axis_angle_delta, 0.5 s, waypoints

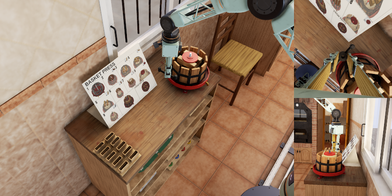R 948 -36 1018, 0 0 -100, 61 -79 0, 34. Camera 375 819 2051, 41 -47 -78, -77 -64 -1

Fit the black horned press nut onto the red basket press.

position: -1.6 -7.2 9.0; rotation: 0.02 0.06 1.00 6.0; gripper: 0.0
